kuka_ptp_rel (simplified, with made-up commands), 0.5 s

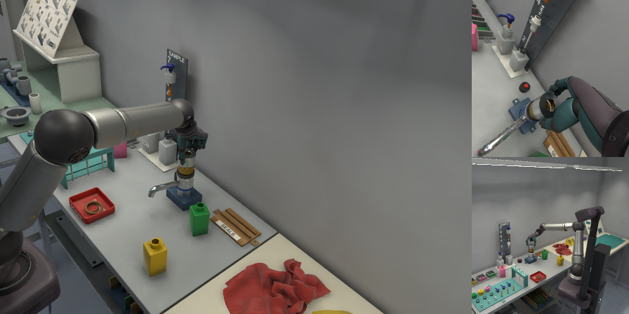R joints 55 33 57 86 -15 41 -19, 614 -85 185, 0 1 -100, 96 28 0, 51, tips 15 14 124, 24 80 125, 6 80 125, -10 43 56, -22 42 51. Torso joints 564. Base. Camera -160 -702 857, 72 41 -55, 56 -82 13

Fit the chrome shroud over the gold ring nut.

PTP_REL {A1 0.14, A2 0.94, A3 0.32, A4 1.03, A5 -1.50, A6 -1.39, A7 0.87}
GRIP(36.5)
